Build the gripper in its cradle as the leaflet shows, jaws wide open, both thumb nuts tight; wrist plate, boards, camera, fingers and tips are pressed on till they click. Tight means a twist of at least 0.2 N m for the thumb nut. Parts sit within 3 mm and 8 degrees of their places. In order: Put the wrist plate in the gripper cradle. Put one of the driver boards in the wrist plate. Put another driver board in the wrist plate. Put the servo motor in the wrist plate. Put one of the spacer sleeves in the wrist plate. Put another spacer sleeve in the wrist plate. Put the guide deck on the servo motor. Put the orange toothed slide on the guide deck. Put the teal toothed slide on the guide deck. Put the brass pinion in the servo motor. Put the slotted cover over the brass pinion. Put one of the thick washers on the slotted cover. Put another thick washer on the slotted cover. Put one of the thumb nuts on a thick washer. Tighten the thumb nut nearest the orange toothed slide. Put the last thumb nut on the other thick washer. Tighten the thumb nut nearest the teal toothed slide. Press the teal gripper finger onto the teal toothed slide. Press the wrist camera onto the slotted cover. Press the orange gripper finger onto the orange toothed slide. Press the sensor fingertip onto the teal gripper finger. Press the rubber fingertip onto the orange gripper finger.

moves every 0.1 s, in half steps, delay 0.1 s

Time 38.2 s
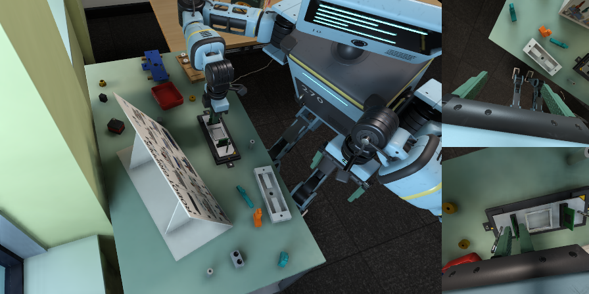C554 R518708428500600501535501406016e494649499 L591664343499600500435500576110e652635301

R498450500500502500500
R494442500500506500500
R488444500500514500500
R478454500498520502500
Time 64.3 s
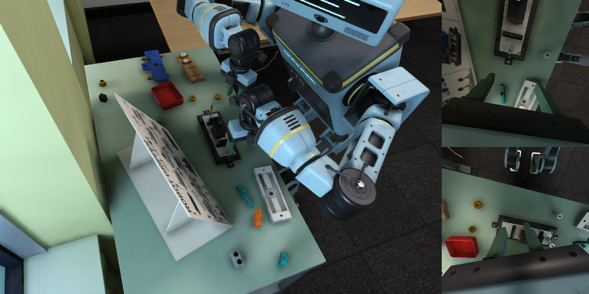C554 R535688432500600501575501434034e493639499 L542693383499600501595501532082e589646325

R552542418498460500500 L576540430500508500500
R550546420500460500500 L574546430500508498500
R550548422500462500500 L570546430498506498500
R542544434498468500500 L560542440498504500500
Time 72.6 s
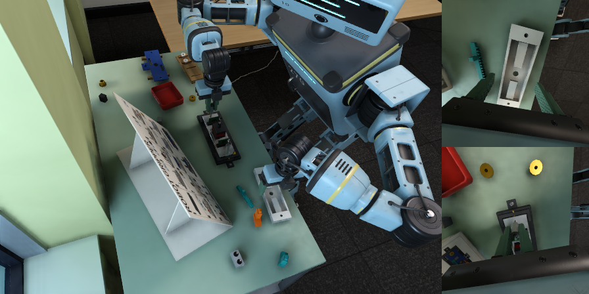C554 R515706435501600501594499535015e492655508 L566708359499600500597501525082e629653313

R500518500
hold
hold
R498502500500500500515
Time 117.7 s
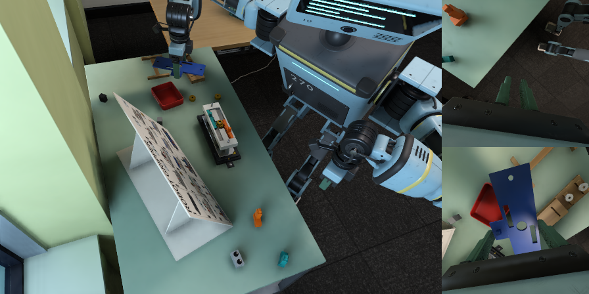C554 R488691471500600501502499600087e500646544 L598689355500600500564500577019e668644322

R556484448500428498500
R556486448500426498500
R558486448500426500500
R560486448500426500500e458498430
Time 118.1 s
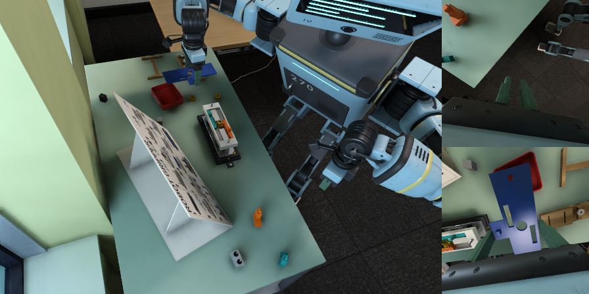C554 R500688459500600501449499586087e491647532 L598688355500600500564500577019e668644322

R562486446500428500500
R564488444500428500500
R568490444500428500500
R572490442500426500500
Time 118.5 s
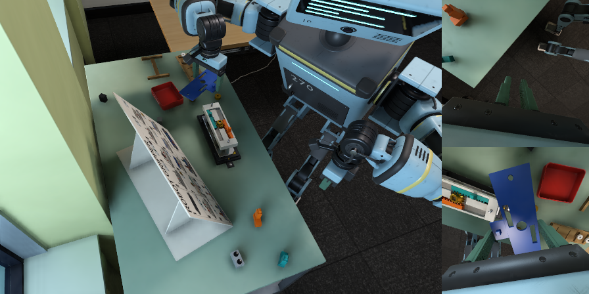C554 R514686447500600501411499546087e482646512 L598688355500600500564500577019e668644322

R576492440500428500500e480494376
R582494438500430498500e490490370
R584494440500436498500e502492366
R580496444500442500500e510498372
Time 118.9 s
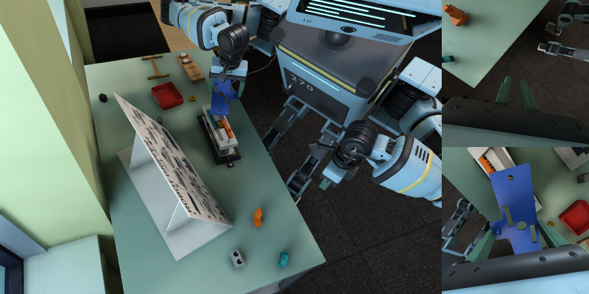C554 R530684434500600501400500494087e479645484 L598688355500600500564500577019e668644322

R564498456500456500500e516500398
R544500470500472498500e514498436
R522500486498488498500
R508500496
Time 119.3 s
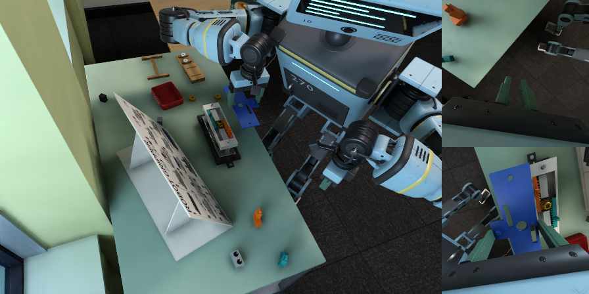C554 R542684425500600501406500466087e482645469 L598688354500600500564500577019e668644322

hold
hold
R478504492
R456510482
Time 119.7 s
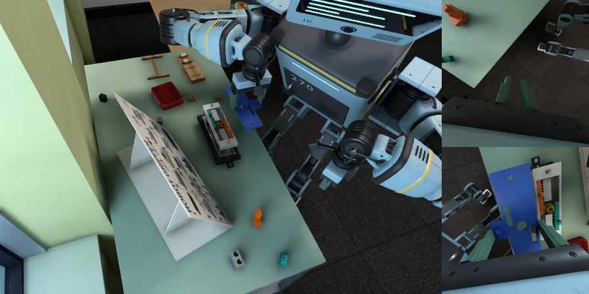C554 R543684425500600500406500465087e482645468 L598689355500600500564500577019e668644322

R438518474
R428524470
R438526476
R456524484500502502500
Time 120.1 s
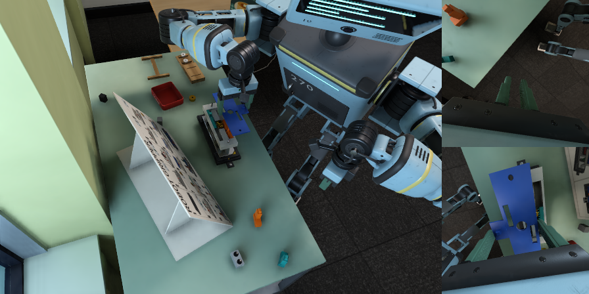C554 R529689419500600501406501465087e480650477 L598689355500600500564500577019e668644322

R478514492
hold
hold
hold
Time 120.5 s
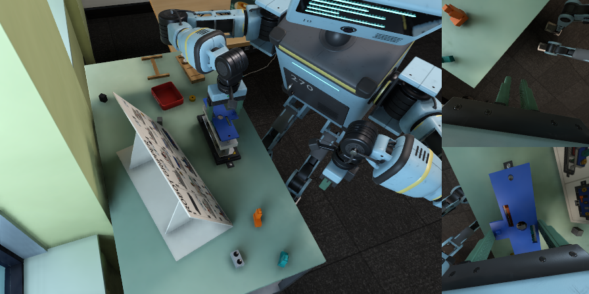C554 R525691418500600501406500466087e480651478 L598688355500600500564500577019e668644322

R502508500e500498500
R504516500e500500500
R502518500500500502500
R500516500
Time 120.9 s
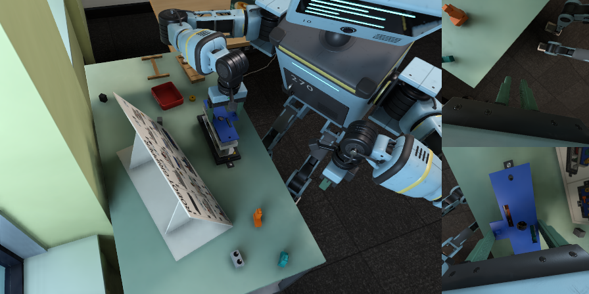C554 R525694418499600501406499466087e480652478 L598689355500600500564500577019e668644322

R500514500
R500514500
R500514500
R500514500
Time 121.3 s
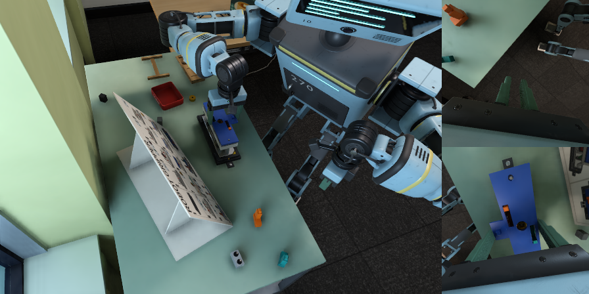C554 R525697418499600501406499466087e480653478 L598688355500600500564500577019e668644322

R500508500
hold
hold
R502500500
R502492500
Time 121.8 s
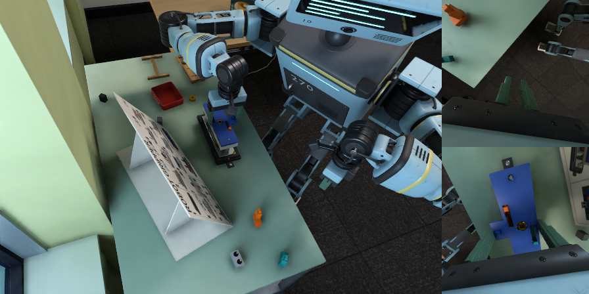C554 R525698418498600501406499466087e480654478 L598689355500600500564500577019e668644322

R502490500
R502494498
R502502498
R502506498
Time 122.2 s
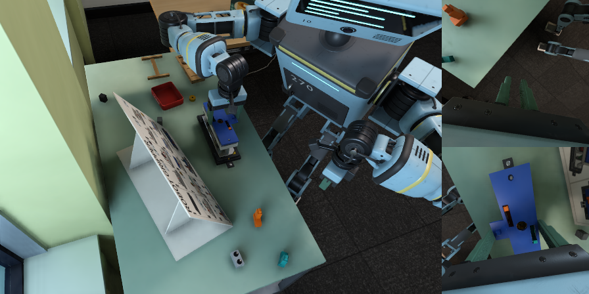C554 R525697418498600501406499466087e480653478 L598688355500600500564500577019e668644322

R502510500
R502510500
hold
hold
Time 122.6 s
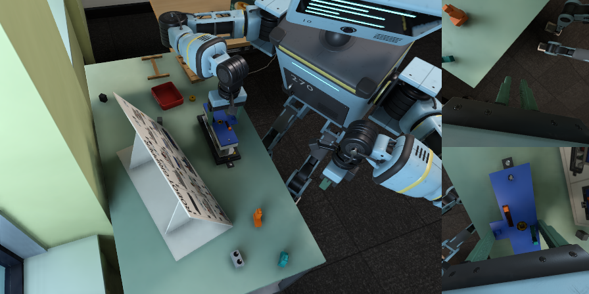C554 R525698418498600501406498466087e480654477 L598688355500600500564500577019e668644322

R502498500
R500492502
R500490502
hold
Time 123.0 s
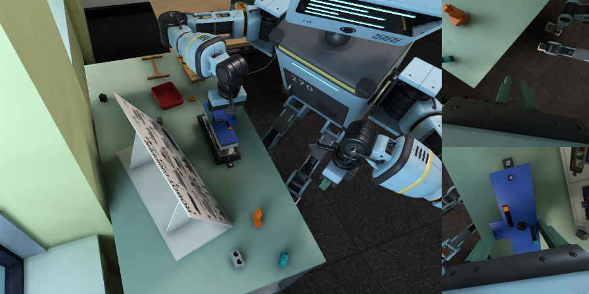C554 R525697418499600501406499466087e480653478 L598689355500600500564500577019e668644322

R500502500
R500508500
R500510500
R500508500
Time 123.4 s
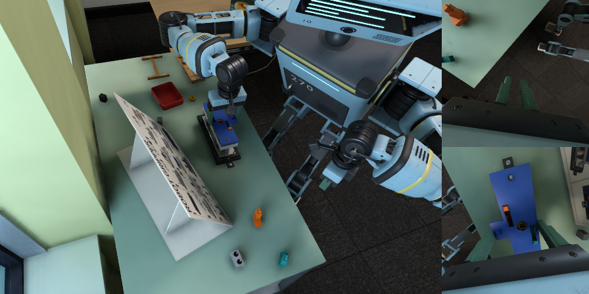C554 R525698418499600501406499466087e480654478 L598688355500600500564500577019e668644322

R500506500
hold
hold
R500494500
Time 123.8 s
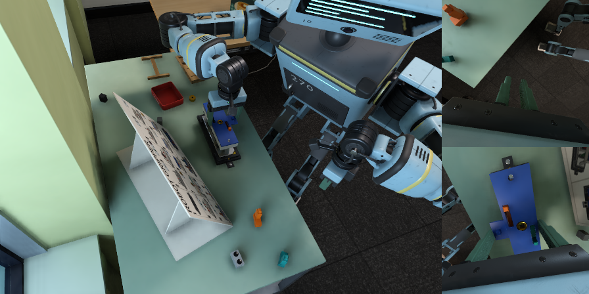C554 R525698418498600502406499466087e480654478 L598688355500600500564500577019e668644322

R500488498
R500488498
hold
R500502500
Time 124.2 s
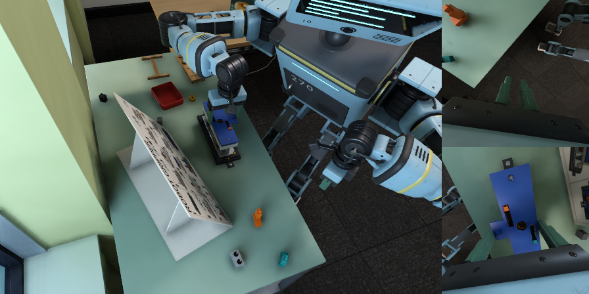C554 R525697418499600501406499466087e480654478 L598688355500600500564500577019e668644322

R500508500
R500510500
R500508500
R500504500
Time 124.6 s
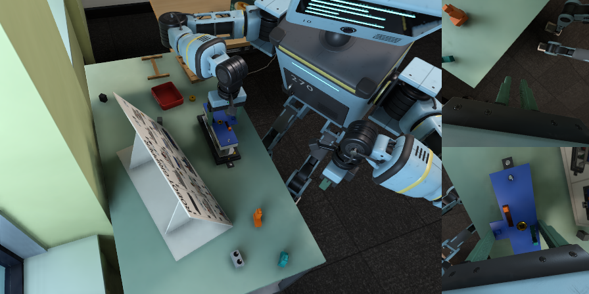C554 R525698418499600501406499466087e480654478 L598688355500600500564500577019e668644322

hold
hold
R500488500
R500474500
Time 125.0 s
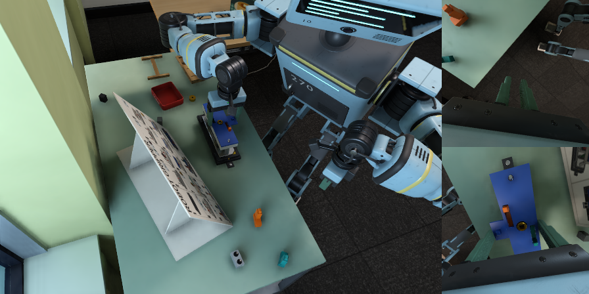C554 R525698418499600501406499466087e480654478 L598689355500600500564500577019e668644322

R500466500
R500468500
R500478500
hold
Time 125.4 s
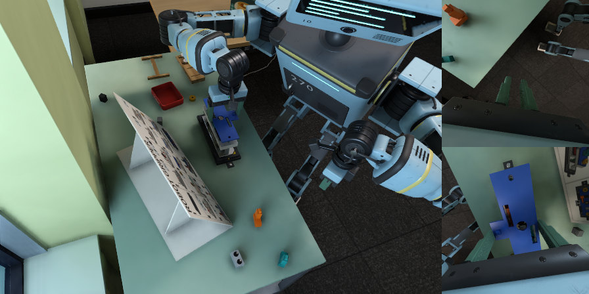C554 R525692418499600501406499466087e480651477 L598688355500600500564500577019e668644322

R500498500
R500498500
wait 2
R500508500498500500500
R500516500496500500500
R500518502
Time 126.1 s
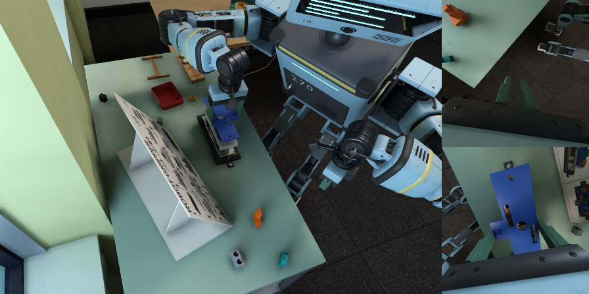C554 R525693418499600500406499466087e480652478 L598689355500600500564500577019e668644322

R500516500498500500500e500502506
R500514500
R500514500
R500516500
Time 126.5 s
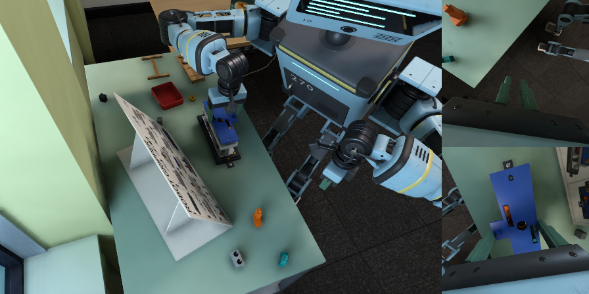C554 R525696418499600499406498466087e480653479 L598688355500600500564500577019e668644322

R500514500
hold
hold
hold
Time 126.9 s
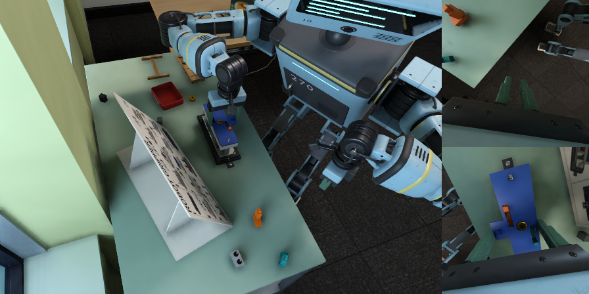C554 R525698418499600499406498466087e480654479 L598689355500600500564500577019e668644322

R500500500500500500514
R500500500500500500512
hold
hold
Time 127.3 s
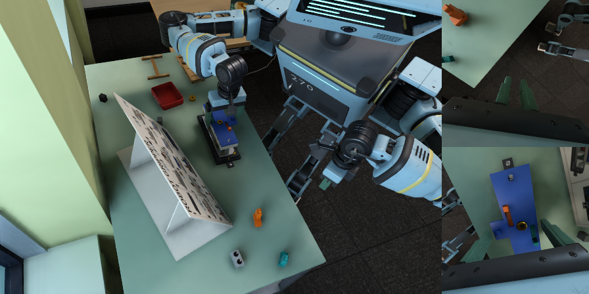C554 R525698418499600499406498466099e480654479 L598688355500600500564500577019e668644322

R500488500
R500466500
R494456512500506500460
R480462532500520498460
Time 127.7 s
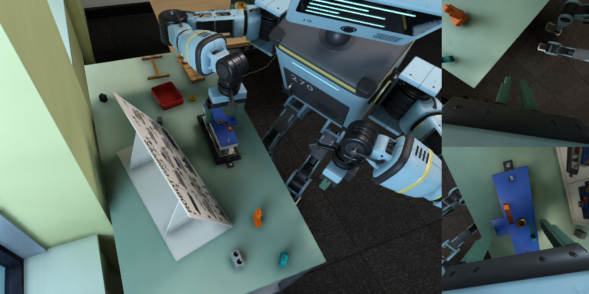C554 R525694418499600499406498466093e480653479 L598689355500600500564500577019e668644322

R464474558500538498460
R450488580500552498467
R444500592500562498500
R444508596500568500500e520492640
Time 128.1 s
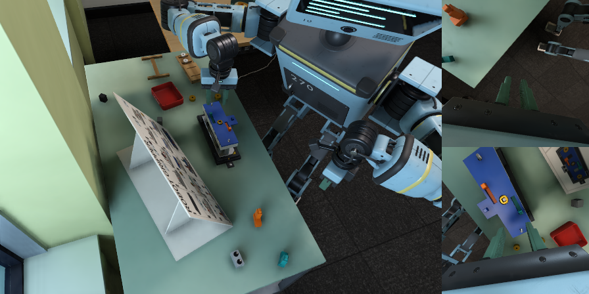C554 R515689435500600498400500503038e480650502 L598689355500600500564500577019e668644322

R446512598502572500500e534486638
R450514598500574498500
R450518598500574498500
R452520598500576498500
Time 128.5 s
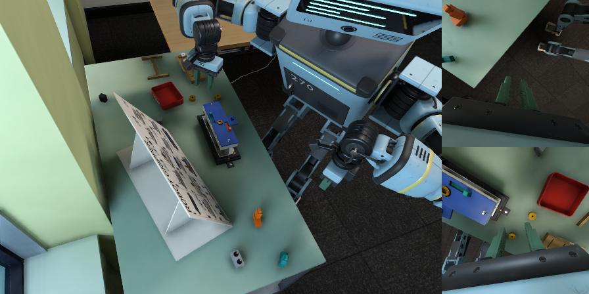C554 R506692454499600499413500550038e487648525 L598688355500600500564500577019e668644322

R456520598500578498500
R460520598502578500500
R462522596502576500500e586486584
R464522596500576500500e588490570
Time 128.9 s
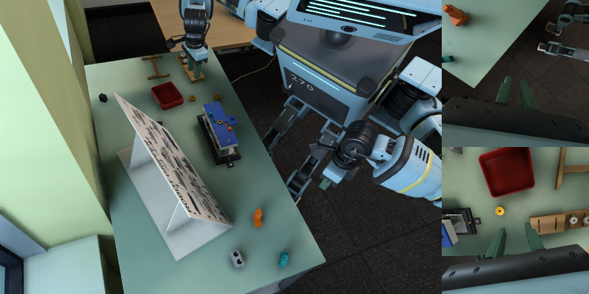C554 R496697478500600500462500592038e509643554 L598689355500600500564500577019e668644322

R466522594500578500500
R470522596500578500500
R474522596500576498500e582486544
R478522596500576500500e576488532
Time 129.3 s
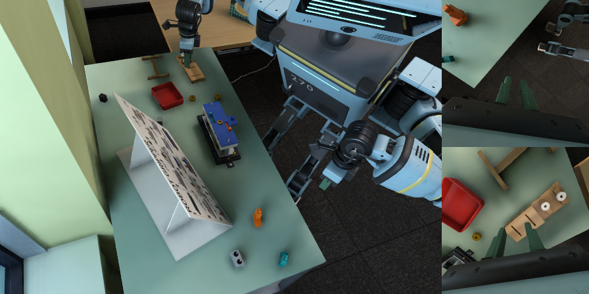C554 R490702499500600500519500598038e528640565 L598688355500600500564500577019e668644322

R484522584502566500500e562490524
R490522564502548500500e544494516
R494514538500528500500
R496506516500512500500
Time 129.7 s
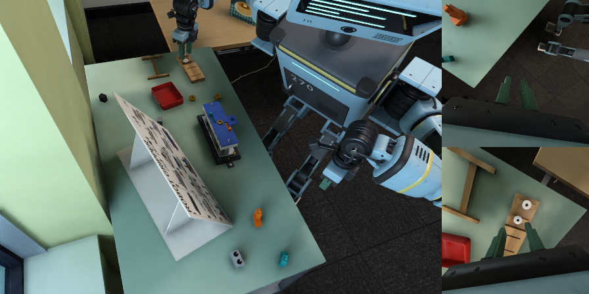C554 R488706513500600500553500585038e537639569 L598688355500600500564500577019e668644322

hold
hold
hold
R502520500
R504538500
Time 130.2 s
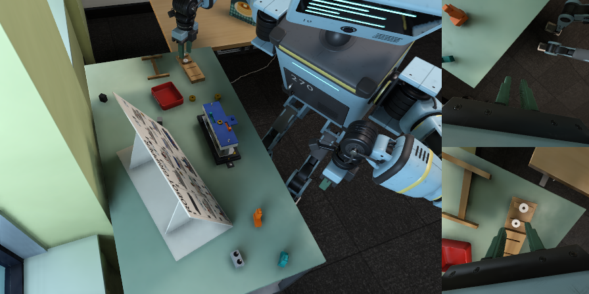C554 R487706514500600500555500583038e539639569 L598689355500600500564500577019e668644322

R502538500
R500528500
R500516500
hold
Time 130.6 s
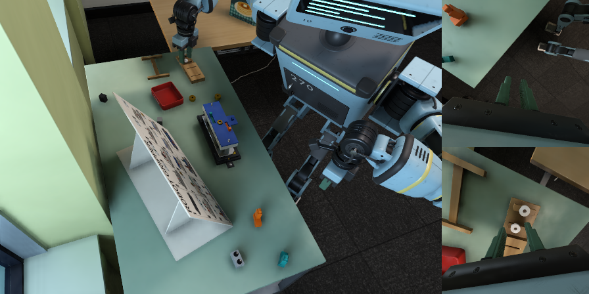C554 R488714514500600500555500583038e537638568 L598688355500600500564500577019e668644322

hold
R500498498500500500472
hold
R500500500
